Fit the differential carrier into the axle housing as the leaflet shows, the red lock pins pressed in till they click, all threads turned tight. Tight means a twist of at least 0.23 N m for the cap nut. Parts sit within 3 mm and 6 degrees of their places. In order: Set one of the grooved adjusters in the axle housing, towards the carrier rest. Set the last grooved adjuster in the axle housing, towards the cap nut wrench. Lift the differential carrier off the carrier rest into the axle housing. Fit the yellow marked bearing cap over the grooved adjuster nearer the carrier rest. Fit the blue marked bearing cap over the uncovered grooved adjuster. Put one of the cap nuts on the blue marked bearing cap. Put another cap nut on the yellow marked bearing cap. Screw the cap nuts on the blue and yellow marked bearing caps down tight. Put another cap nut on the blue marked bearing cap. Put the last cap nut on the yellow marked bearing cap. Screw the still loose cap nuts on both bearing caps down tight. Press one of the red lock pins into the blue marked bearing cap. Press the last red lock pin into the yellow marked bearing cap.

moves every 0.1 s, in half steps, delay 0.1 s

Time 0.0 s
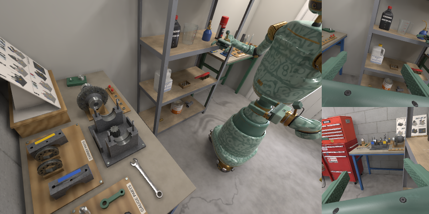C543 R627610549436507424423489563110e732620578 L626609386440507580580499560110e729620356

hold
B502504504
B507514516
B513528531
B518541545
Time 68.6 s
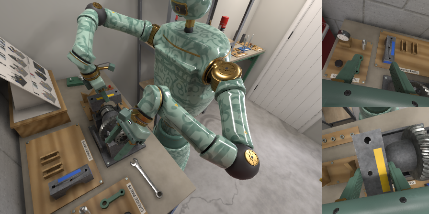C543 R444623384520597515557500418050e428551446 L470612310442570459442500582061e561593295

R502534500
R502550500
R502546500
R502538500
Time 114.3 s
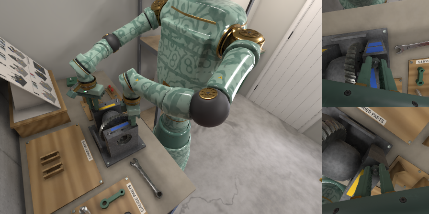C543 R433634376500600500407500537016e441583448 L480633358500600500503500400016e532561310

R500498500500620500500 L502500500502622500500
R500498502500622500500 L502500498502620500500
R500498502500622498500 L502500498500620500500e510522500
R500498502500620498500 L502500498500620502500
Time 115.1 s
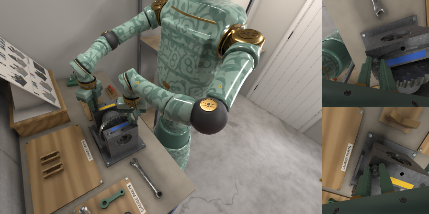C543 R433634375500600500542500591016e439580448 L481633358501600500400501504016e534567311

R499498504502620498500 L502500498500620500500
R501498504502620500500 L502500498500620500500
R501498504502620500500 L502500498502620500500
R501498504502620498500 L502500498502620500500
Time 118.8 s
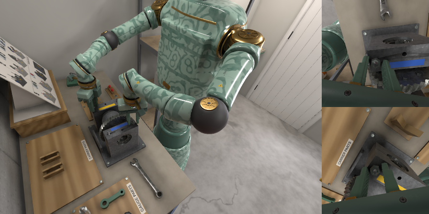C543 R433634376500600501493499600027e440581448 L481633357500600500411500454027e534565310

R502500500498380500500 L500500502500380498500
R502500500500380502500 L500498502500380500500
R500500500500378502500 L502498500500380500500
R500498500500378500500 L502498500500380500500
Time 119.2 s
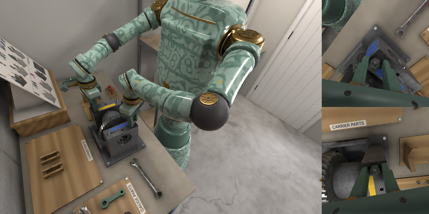C543 R433634376500600500419500559027e441583447 L481633358500600500478500402027e533561310

R502498500500380500500 L500500500500380498500e496490501
R502500500498380500500 L500498502500380498500
R500500500498386500500 L500498502500384500500
R500500500500424500500 L500498500500424500500
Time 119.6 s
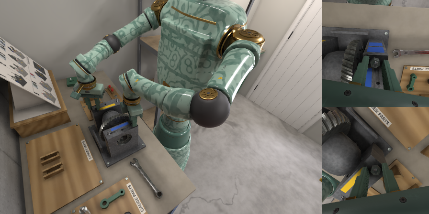C543 R433634376500600500403500476027e442585447 L481633358500600500560500420027e532558310

R502498500500468500500 L502500500500468500500
L502500500
hold
R500500502500502500473 L500498500500502500473
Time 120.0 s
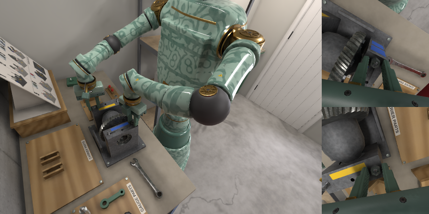C543 R433634375501600500411501454027e442585447 L481633357500600500578500437027e531558310

hold
R502500500500500500500
hold
R502500500500504500500 L502500500500506500500
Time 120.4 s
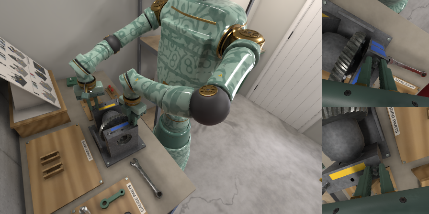C543 R433634376500600500411500454016e442585447 L481633358500600500577500437016e531558310

R502500500500544500500 L502500500500544500500
R502500500500590500500 L502500500500588500500
R500500502500614500500 L502500500500614500500
R500500502500620500500 L502500500500620500500
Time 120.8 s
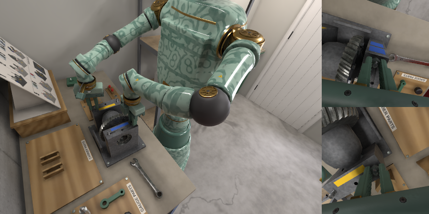C543 R433634376500600500401500484016e442584447 L481633358500600500554500416016e532559310

R500500502502620500500 L502500500500620502500
R500500502502620500500e498498500 L502500500502620500500
R500500502500620500500 L502500500502620500500
R500500502500620498500 L502500500500620500500
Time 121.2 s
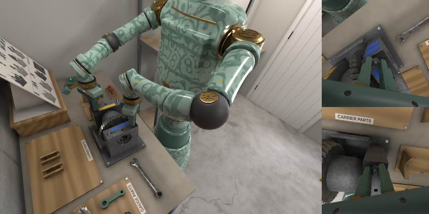C543 R433634376500600500431500572016e441583448 L481633358500600500461500408016e533563310

R500500502500622498500 L502500498500622500500
R500500502500622498500 L502500498500622500500
R500500502502620500500 L502500498500620500500
R500500502502620500500 L502500498502620500500
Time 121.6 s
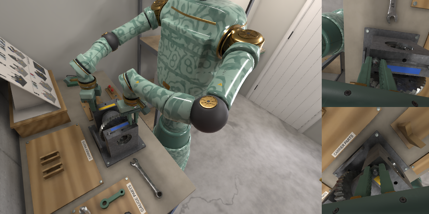C543 R433634375500600499511501599016e439581448 L481633358501600500404500472016e534566310

R500500502500620498500 L502500498502620500500
R499500504500622498500 L502500498500620500500e509524504
R501500504500622498500 L502500498500620502500
R501498504502620500500 L502500498500622502500
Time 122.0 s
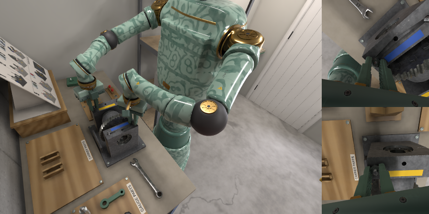C543 R433634375500600499584500555016e438579448 L481633358501600500416501555016e535570311

R502498502502620498500 L502500498500620500500
R502498502500620498500 L502500498500620500500
R502498502500620498500e498496500 L502500498500620502500
R502498502502620498500 L502500500500622502500
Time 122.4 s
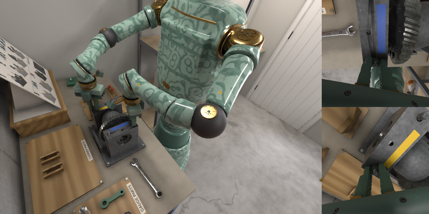C543 R433634376499600499596500472016e437577448 L481633358500600500488500599016e536573312

R502498502500620498500 L502500500502622500500
R504498503500620498500 L502500500502620500500
R504498503500622498500 L502500500500620500500
R504498501500616498500 L502500500500616500500
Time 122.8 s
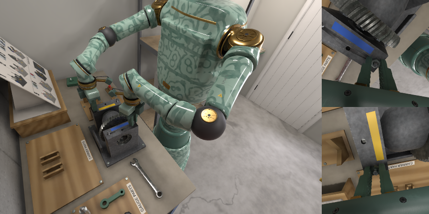C543 R433635376499600500540500408016e437575448 L480633358500600500569500573016e537576312

R504498501500576498500 L502500500502576500500
R504498501500532498500 L502500500500532500500
hold
hold
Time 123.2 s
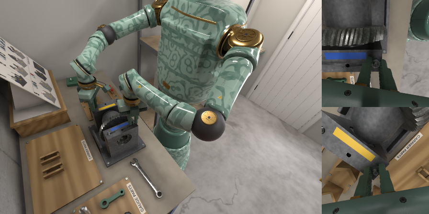C543 R433635376499600500495500400016e436573448 L480634358500600500594500535016e538577313

R504498501500498498511 L502500500500498500511
hold
hold
hold
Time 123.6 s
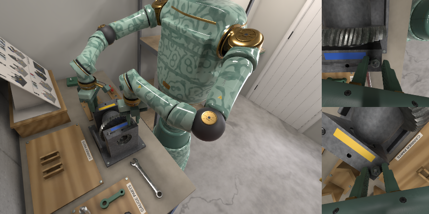C543 R433634376500600500495500400027e436573448 L481634357500600500594500535027e538577313

R500500500500494500500 L500500500500496500500
R500500500500456500500 L500500500500458500500
R500498502500410502500 L500498500500412500500
R502498502498386502500 L500498500500384500500
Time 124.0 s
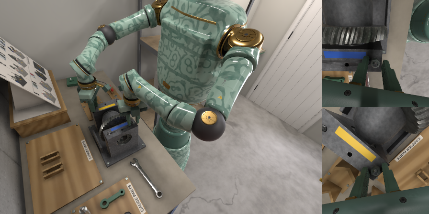C543 R433635376500600501517501401027e437574448 L481634357500600500584500554027e537576312

R502500502500380500500 L502498502500380500500e496490497
R500500502500380500500 L502498502498380500500
R500500500500380500500 L502500500498380500500
R500500500500380502500 L500500500500378500500
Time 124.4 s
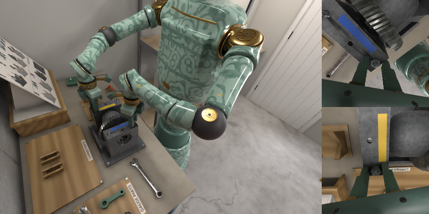C543 R433635376500600500586500448027e437577448 L481634358500600500514500599027e536573312

R500498500500380502500 L500498500500378500500
R500498500500380500500 L500498500500380498500
R500500500500378500500 L500498500500380498500
R500500502500380500500 L502500500498380500500
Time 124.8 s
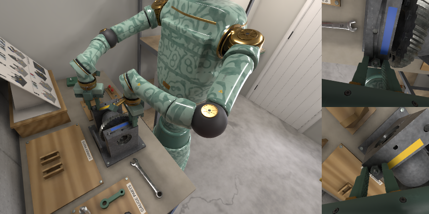C543 R433634376500600500598500522027e438578448 L481634357500600500441500581027e536571311

R500498500500380502500 L502500500498380500500
R500498500500380502500e508516500 L500498502500380500500
R502500500500380500500 L500498500500380500500
R502500500500380500500 L502500500500380498500e496492499
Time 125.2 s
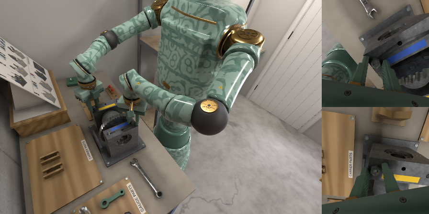C543 R433634376500600500536500593027e440581448 L481634357500600500400500496027e534566310

R500498500498378500500 L500498500500380498500
R500500500498380502500 L500498502500380500500
R500500500500380502500 L500498502500380500500
R502500500500380502500 L502500500500378500500
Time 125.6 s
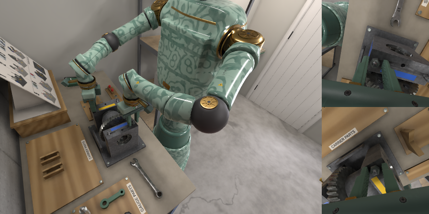C543 R433635376500600500452500588027e441583448 L481634357500600500438500421027e533564310

R502498500500380500500 L502500500500378498500
R502498500500378500500 L500498500500380498500
R502500500500378500500 L500498502500380498500
R500500500500380500500 L500498502500380500500
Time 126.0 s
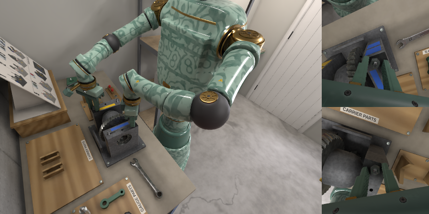C543 R433634376500600500402500519027e442584447 L481634357500600501521501402027e532560310

R500500500500386500500 L502500500500386500500
R500498500498424500500 L500498500500424500500
R502500502498468500500 L500500500500468500500
hold
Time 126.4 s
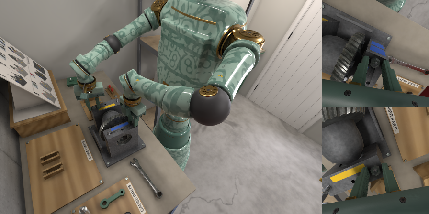C543 R433634375500600500411500454027e442585447 L481634358500600501577501436027e531558310

hold
R500498500500502500473 L502498500500502500473
hold
hold
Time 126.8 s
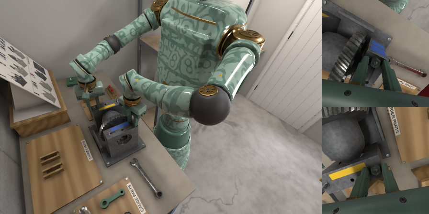C543 R433635376500600500411500454016e442585448 L481634357500600501577501436016e531558310

hold
R502498500500504500500 L502498500500504500500
R502498500500544500500 L502498500500544500500e504512501
R502498500500590500500 L502500500500590500500
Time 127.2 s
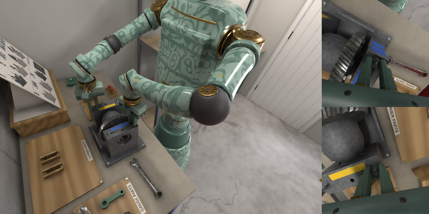C543 R433635376500600500406500465016e442585448 L481634357500600501569501428016e532559310

R502498500502614500500 L502500500500614500500
R500498500502620500500 L502500500500618500500
R500498500500620500500e498498500 L502500500500620502500
R500498500500620500500 L502500500500620502500
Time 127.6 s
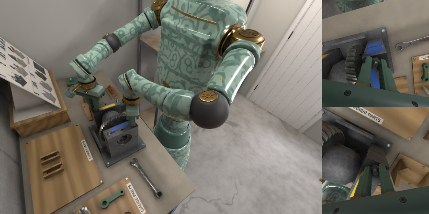C543 R433635376500600500407500537016e441583448 L480634358500600500503500400016e532561310

R500498500500620500500 L502500500500620500500
R500498502500620498500 L502500498500620500500
R498498502500620498500 L502500498500622500500
R498498502500620500500 L502500498500620500500
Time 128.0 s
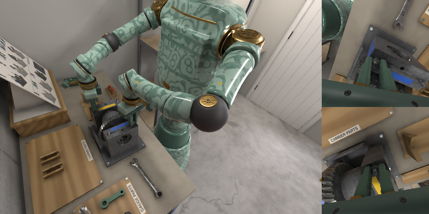C543 R433635376500600500478501598016e440582448 L480634358500600500418500442016e533565310

R500498502502622500500 L502500498500620500500
R500498502502622500500 L502500498500620500500
R499498504502620500500 L502500498502622500500
R499498504500620498500 L502500498502622500500e510522502
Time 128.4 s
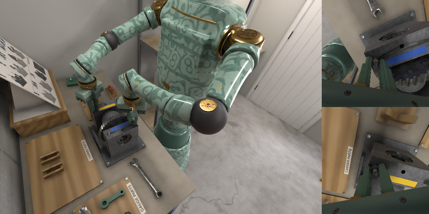C543 R433635375500600499552501585016e439581448 L481634358501600500401501514016e534567311

R499498504500622498500 L502500498500620502500
R501498504502622498500 L502500498500620502500
R501498504502620498500 L502500498500620502500
R501498504502620498500 L502500498500620500500
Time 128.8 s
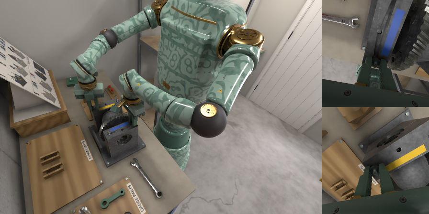C543 R433635375500600499600500504016e438578448 L481634358500600500457500590016e536572311

R501498504502620498500e498494500 L500500498500620500500
R503498505500620498500 L500500498502620500500
R504498503500620498500 L502500500502620500500
R504498503500620498500 L502500500502620502500
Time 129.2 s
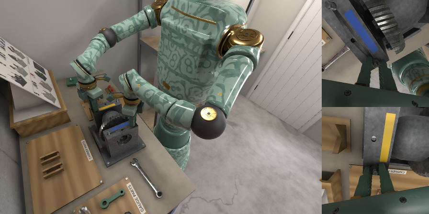C543 R433635375499600500567500426016e437576448 L481634358500600500542500591016e537575312

R504498503500620498500 L502500500502620502500
R504498503500616498500 L502500500502616500500e507522506
R504498501500576498500 L502500500500578500500
R504498501500532498500 L502500500500532500500
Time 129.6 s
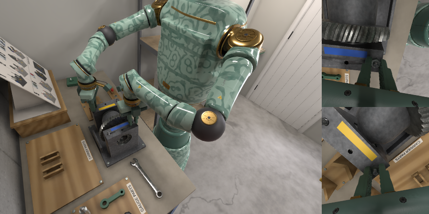C543 R433635376499600500498500400016e436574448 L480634357500600500593500537016e538578313

hold
hold
R504498501498498498511 L502500500500500500511
hold
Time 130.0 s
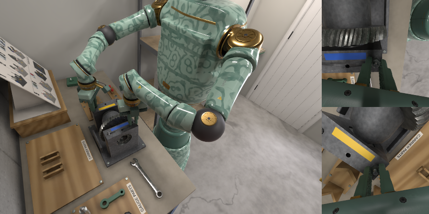C543 R433635376499600500495500400027e436574448 L480634357500600500594500535018e538578313

hold
hold
R500500502502494500500 L500498500500494500500
R502500502502456500500 L500498502500456500500
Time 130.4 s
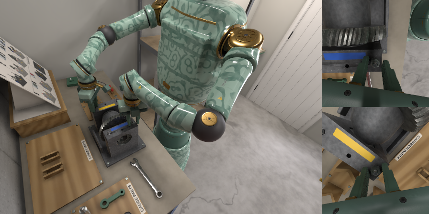C543 R433635376500600500497500400027e436574448 L481634357500600500593500536027e538578313

R502498500500412500500 L500498502500410500500
R502498500498386500500 L500500500500386500500
R500498500500380500500 L502500500500380500500
R500500502500380502500 L502498500498378500500
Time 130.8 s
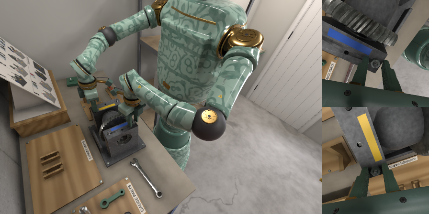C543 R433635376500600500565500424027e437576448 L481634357500600500545500589027e537575312

R500500500500380502500 L500498500498380500500
R500500502500380500500 L500498500500380500500
R500498500500378500500 L502500500500380500500
R502498500500378500500 L500498500500380498500
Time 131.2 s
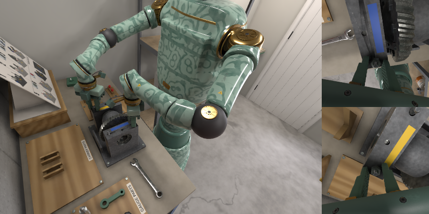C543 R433635376500600500600500500027e438578448 L481634357500600500460500592027e536572311

R502500500500380502500 L500498502500380498500
R500500500500380502500 L500498502500378500500e496490499
R500498500500380500500 L502500500498380500500
R500500502500380500500 L502500500500380498500
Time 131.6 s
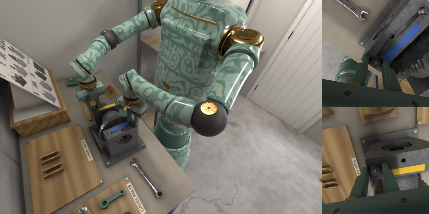C543 R433635376500600500564500577027e439580448 L481634357500600500404500529027e535569311

R500500502498380500500 L500498500500380498500
R500500500498380502500 L500498500500380500500
R500498500500380502500e509514498 L502500502498378500500
R500498500500378502500 L502500500500378500500
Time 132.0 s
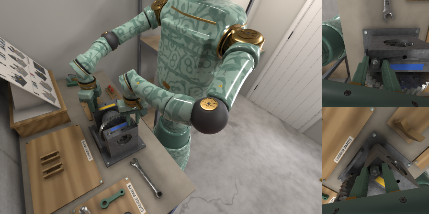C543 R433635376500600500482500598027e440582448 L481634358500600500417500445027e534565310

R502500500500380500500 L500498500500380498500
R502500500500380500500 L500498500500380498500
R500500500500380500500 L500500502500380498500
R500498500500380502500 L500498502500380500500
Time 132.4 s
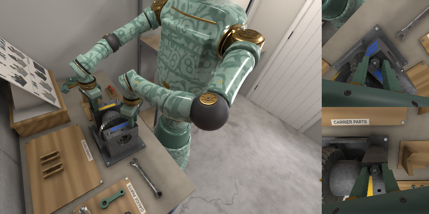C543 R433635376500600500413500550027e441584447 L481634357500600501489501401027e533562310

R502498500498378500500 L502498500500380500500e498490500
R502500500498378500500 L502498500500380500500
R502500500500384500500 L500500500500384500500
R500500500500424502500 L500500502500422500500
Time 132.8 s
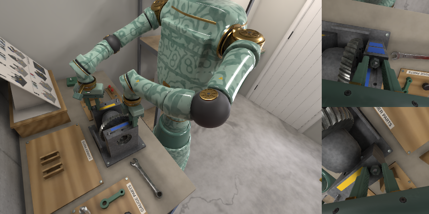C543 R433635376500600500403500476027e442585448 L481634357500600500560501420027e532560310

R500500500500470500500
L502498500
R502498500500500500500 L500498500500500500500
hold
R500498502500500500473 L500500500500500500473
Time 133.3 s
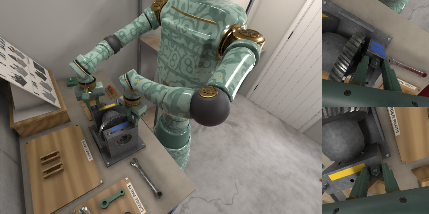C543 R433635375500600500411500454027e442585447 L481634357500600500577501437027e532559310

R500500502
hold
L502498500
R502500500500506500500 L502498500500506500500
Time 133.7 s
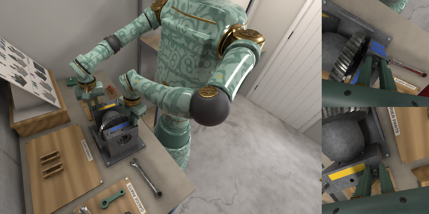C543 R433635376500600500411500454016e442585447 L481634357500600500577501437016e532559310

R502500500500544500500 L502498500500544500500
R502500500500590500500 L502498500500590500500
R500500502500614500500 L502500500500614500500
R500500502500620500500 L502500500500620500500
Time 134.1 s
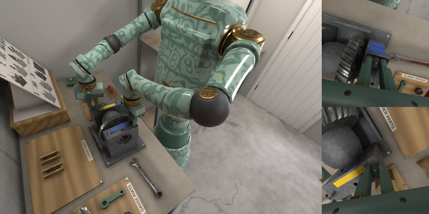C543 R433635376500600500401500484016e442584447 L481634358500600500554500416016e532560310

R500500502500620500500 L502500500500620500500
R500500502500620498500e498498500 L502500500500620500500
R500500502500620498500 L502500500500620500500
R500500502500622498500 L502500498502622502500
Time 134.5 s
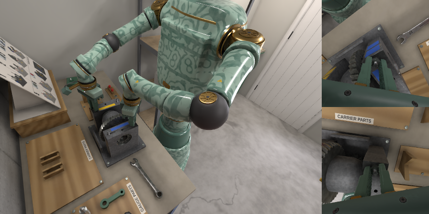C543 R433635376500600500431500572016e441583448 L480634358501600500460500408016e533563310

R500500502502622500500 L502500498502622500500
R500500502502620500500 L502500498500620500500
R500500502500620498500 L502500498500620500500e508522502
R500500502500620498500 L502500498500620500500
